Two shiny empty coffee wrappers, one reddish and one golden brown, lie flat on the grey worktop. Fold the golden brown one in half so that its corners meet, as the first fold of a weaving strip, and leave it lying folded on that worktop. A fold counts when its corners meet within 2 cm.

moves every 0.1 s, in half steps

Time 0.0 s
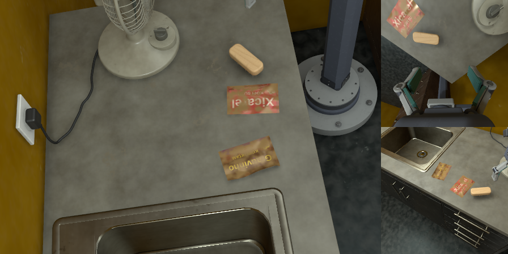C561 R485751465500600500423500564096e532662512

hold
R501504484500504500500
R501508460498508502500
R502516433495514503500
R502522411495518503500
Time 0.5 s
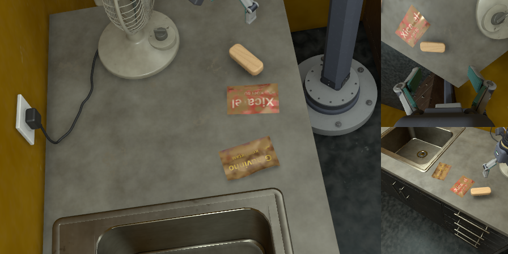C561 R485754453498600498428500570096e530664508

R502524399495520503500
R503526395493522505500
R503528395493522505500
R504528397493522505500
R502530397493522505500
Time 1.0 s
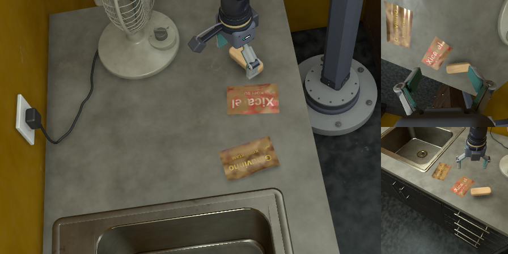C561 R486762424494600495445501583096e525675489

R502532399493522505500
R502534399493522505500
R502536399491522504500
R502540401491522504500
R499544402493522505500
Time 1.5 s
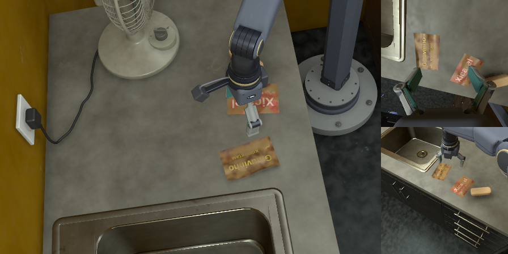C561 R487772396489599491464504593096e524694469

R499546413493520505500
R501546427493516503500
R499538447495512503500
R500530465495510503500
R499518482
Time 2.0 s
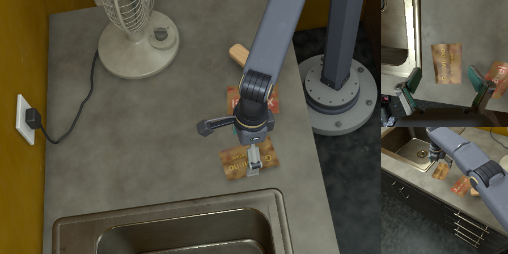C561 R487782381485598490476507597096e523720457

hold
R498500498
hold
hold
R505508495495498493500
R510520488489496482496
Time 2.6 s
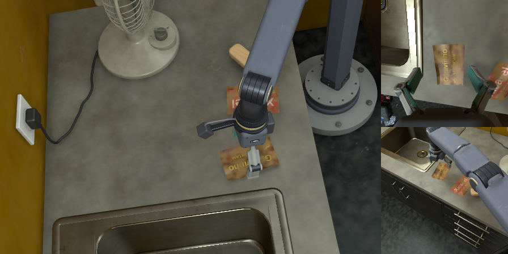C561 R487783380487598487476509597096e523721456

R513526482486492475500
R516528480485492473500
R510526488487494479500
R503522494494498491500
R502514500
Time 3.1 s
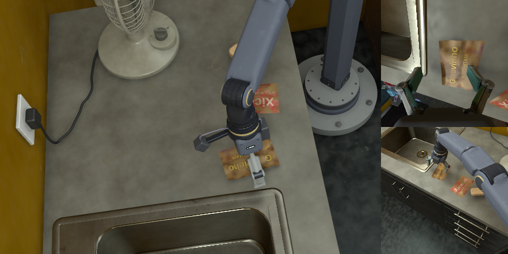C561 R490790377506597477474524593092e517727458

R503506505
R509504508
R512502512
R514502515
R511502516
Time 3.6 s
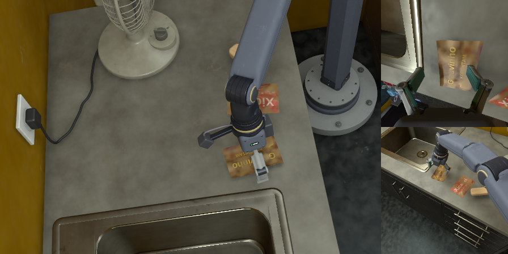C561 R493791379506597477474524593092e518718459

R511502516
R514502515
R514500515
R512500514
R508494510
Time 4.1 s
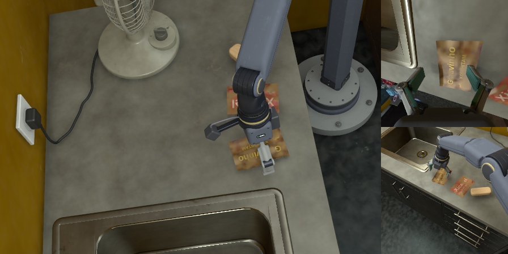C561 R496791383506597477474524593091e519710462

R505482505
R496476509508500501500
R486480520521500506504
R481486527529500507500
R481486527531500508500
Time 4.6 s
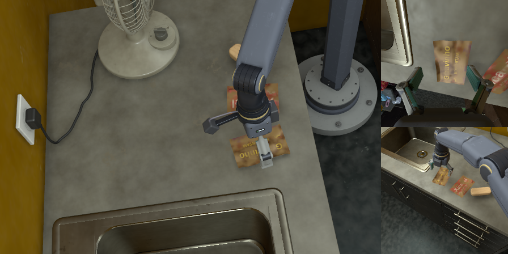C561 R494786388503599490473511596092e521711460

R484490521523500506500
R494496509
hold
hold
hold
hold
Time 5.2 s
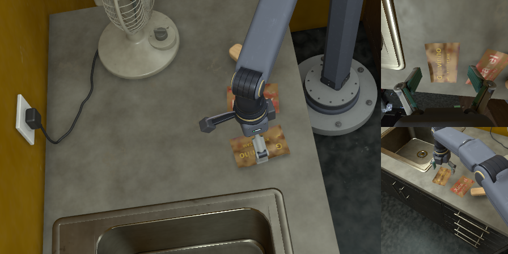C561 R492785391500600500473500596096e521716458

R487510494500502502493
R475520489499502504490
R477530492499502504500
R487534494499502504500
R492530497499502504500
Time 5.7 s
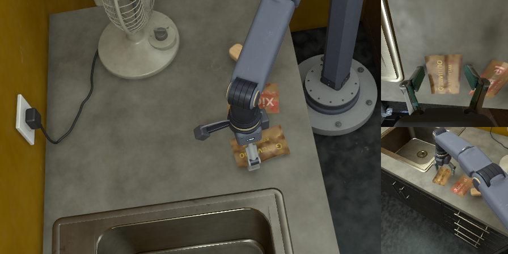C561 R488791389497600500475500597086e519725457

R498524500
R500512498
hold
R500504500
hold
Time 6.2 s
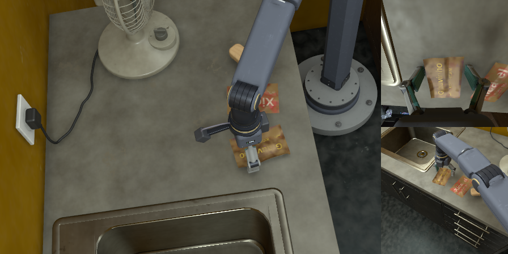C561 R488793389496600499475500597086e520726457

hold
R498504500500500500495
R498502500500500500490
hold
R498500500500500500490
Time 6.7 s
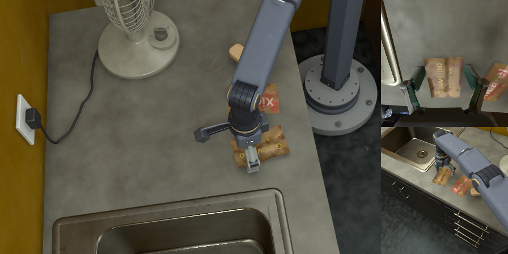C561 R488793388497600499475500597082e519727457

R498500500500500500490
R500502500500500500490
R500502500500500500490
R500502500500500500490
R500504500500500500490
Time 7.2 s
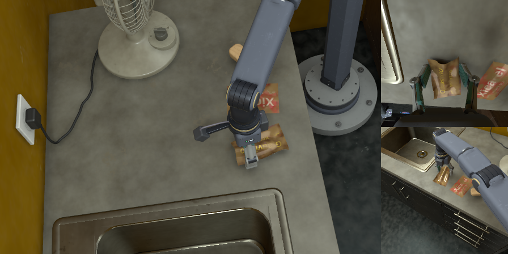C561 R487791388497600499475500597063e519726457

R500504500500502500490
R500502500500502500490
R500504500500500500490
R500504500500500500490
R500502500500500500490
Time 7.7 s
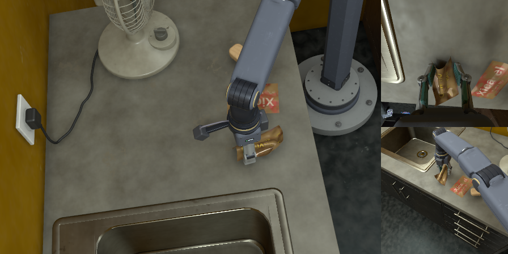C561 R487791388497600499476500597042e519726457

R500502500500500500490
R500500500500500500490
R500500500500500500490
R500500500500500500490
R500500500500500500490
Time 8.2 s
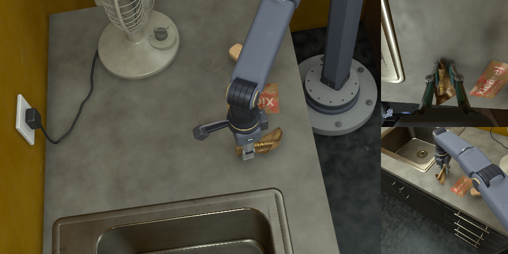C561 R487790388497600499475500597018e519726457

R500500500500500500490
R500500500500500500492
R500498500500500500494
hold
hold
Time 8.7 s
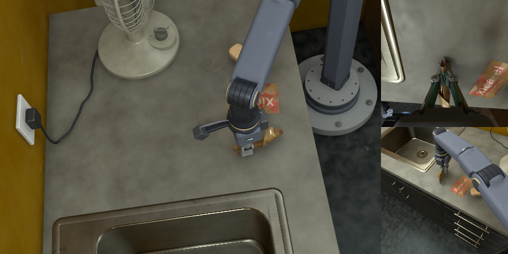C561 R488790388497600499475500597002e519726457

R500500500500500500495
hold
hold
hold
hold
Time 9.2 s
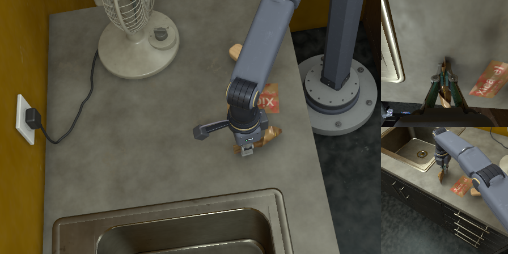C561 R488790388497600499475500597001e519726457

R500500500500500500540
R500500500500500500540
R500500500500500500540
R500500500500500500540
R500500500500500500540
R500500500500500500540
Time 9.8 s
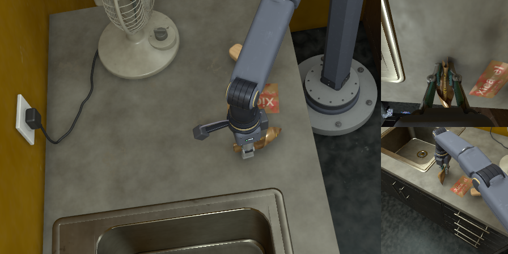C561 R488790388497600499475500597019e519726457

R500500500500500500540
R500500500500500500540
R500500500500500500534
hold
hold
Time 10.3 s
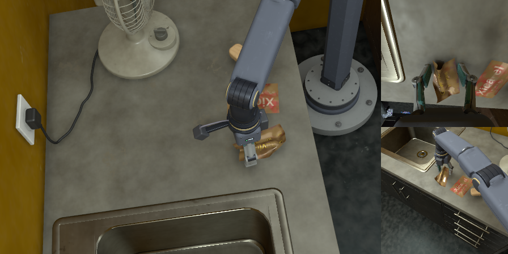C561 R488790388497600499475500597063e519726457

hold
R502502500500500500526
R506506501
R514508502
R531504508
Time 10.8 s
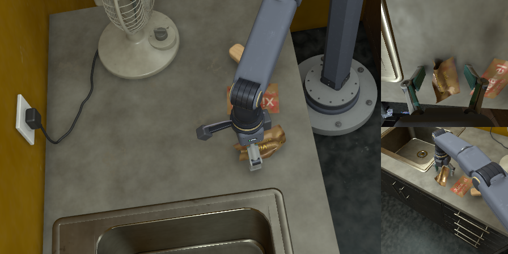C561 R490792389497600500476500597088e520724457

R547500512501500496500
R556500514
R559502513501500496500
R539502509
hold
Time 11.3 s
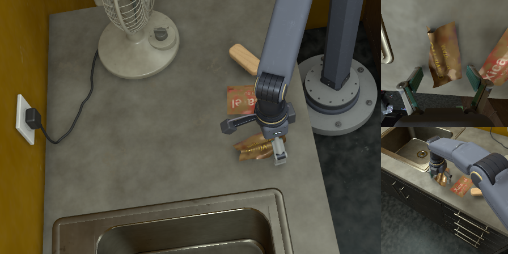C561 R502792392499600500475500597092e527711458

hold
hold
R500490498487502496500
R501480496473504493484
R500474500469504492500
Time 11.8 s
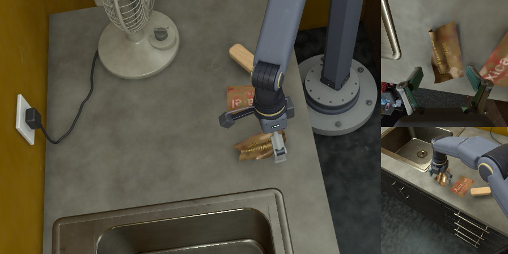C561 R502789392503599487478514596092e526704462

R499474506469504492466
R498476510467504492500
R498480514467504492460
R499488516470504495500
R499494514474504495500
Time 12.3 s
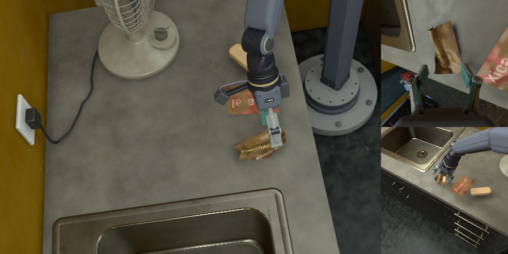C561 R502784395508590457483543589066e519689475

R498498510
R499498504496500499500
hold
R500502500500500498495
hold
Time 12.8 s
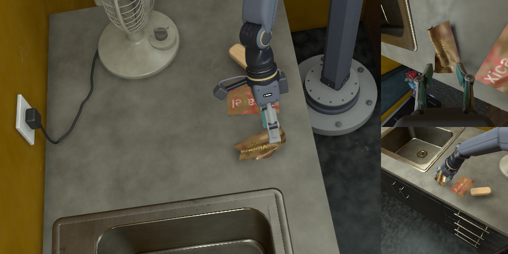C561 R502784396509588454484547587051e515688478

R500500500
hold
hold
hold
R500502500
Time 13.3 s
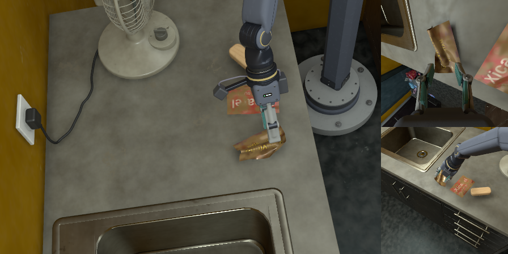C561 R502784396509588454484547587046e515688478

R500510498
R501516494
R501516492506498501500
R501514494511496504505
R505512495519494506500
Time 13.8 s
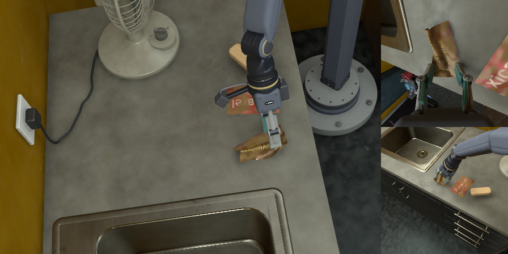C561 R502788394508591460482541589046e517691475

R503508494528492505504
R503510494531492506500
R503510494531494508500
R505510495529494509500
R503510496527496509500
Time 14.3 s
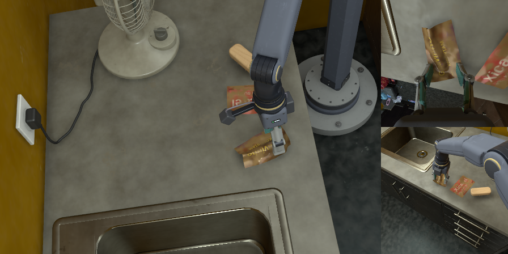C561 R503790393503599488473513596051e525700464

R503510496523496506500
R502508498519498506495
R500506498511500504500
R498506498504498501493
R496504499
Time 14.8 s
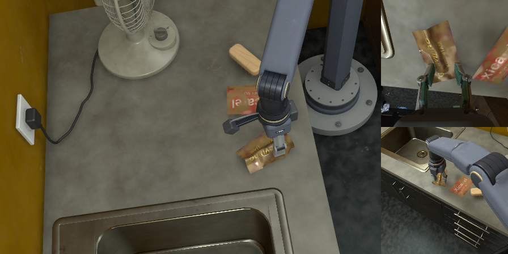C561 R503790392500600500471500596041e528709459

R496504501500500500490
hold
R498504500
R498504500500500500495
hold
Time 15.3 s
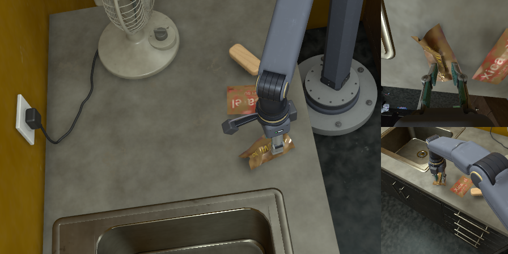C561 R503790392500600500471500596030e527710459

hold
R498504502500502500497
hold
hold
R500504502500500498515
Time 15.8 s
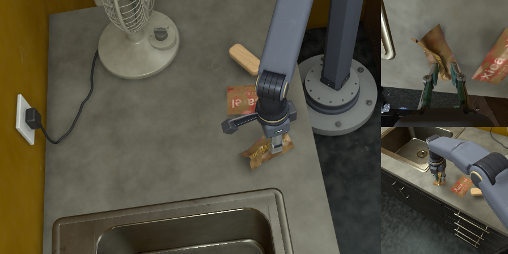C561 R503790392500600500472500596027e527710459

R500496502
R498490500500500500540
R498490500498500500540
R500496500498500500540
R500500500500500500500
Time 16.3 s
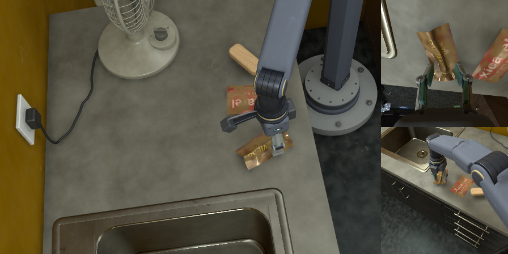C561 R503789392500600500472500596052e527709459

R500500500
hold
hold
hold
R500502500500500500521
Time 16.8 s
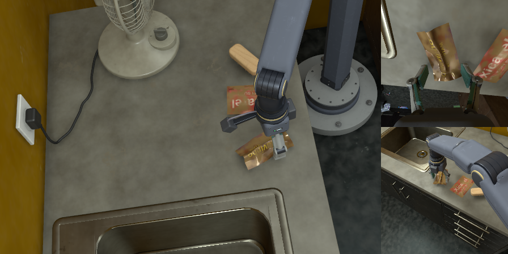C561 R503789392500600500472500596072e527709459

R500510500
R500518500
hold
R500504500
hold
hold
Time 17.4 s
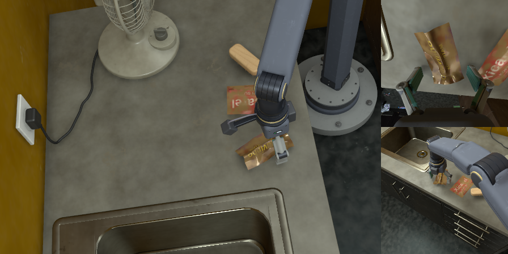C561 R503791392500600500472500596092e527710458

R507490505500490500492
R512480510500478500478
R514480511500476500500
R515486509500478500466
R513492508500486500500
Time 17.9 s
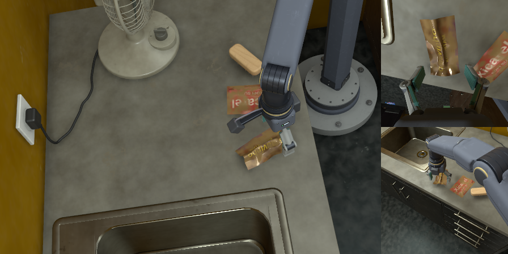C561 R506787394500600500456500590081e528704461

R511496506500492500500
hold
hold
R500500500500500500496
hold
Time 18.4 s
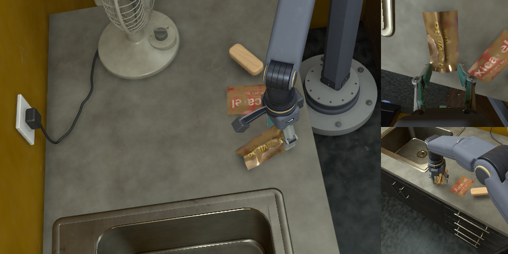C561 R507787395500600500453500588055e529703461

R500502500
R500510500
R500518502
R500518502
R500514500
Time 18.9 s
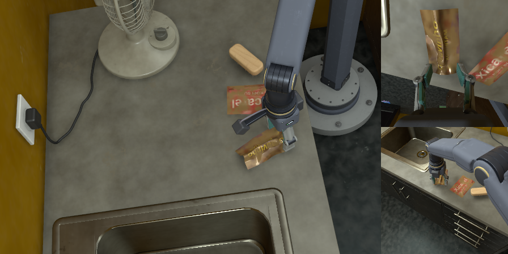C561 R507790395500600500453500588054e529704461

R500508498
R500504500500500500495
R502504500
R502504500500500500490
R502502502
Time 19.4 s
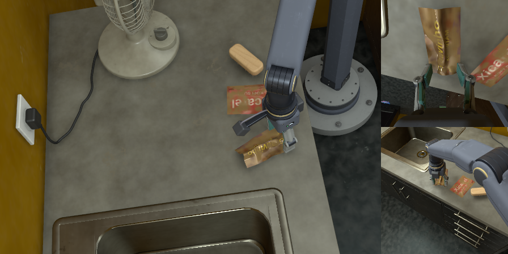C561 R507791395500600500453500588054e529705460

R504502503500500500490
R504502501500500500490
R504504501500500498490
R504502503500500498490
R504502503500500500490
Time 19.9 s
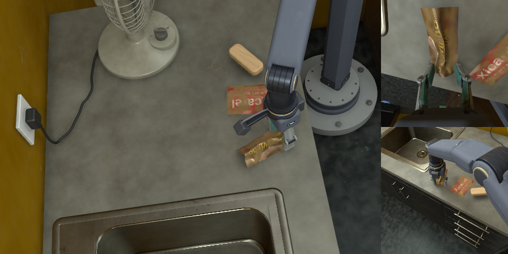C561 R508791396500600500453500588044e529704461

hold
R502502500500500500490
R500504500500500500490
hold
hold
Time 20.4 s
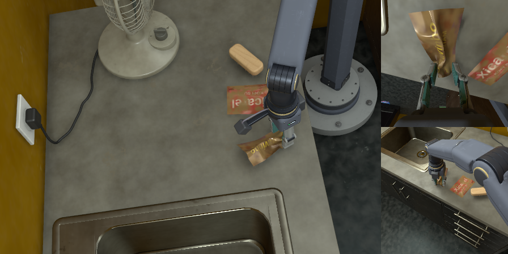C561 R508790396499600500453500588032e529704461

hold
hold
hold
R502504500500500498515
R500496500
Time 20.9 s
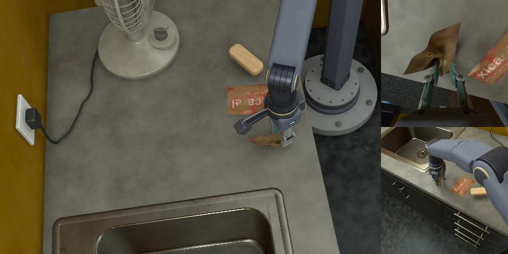C561 R508790396500600500453500588025e529704461

R498490500500500500540
R496490497500500500540
R498496500500500500540
R500500500500500500539
hold
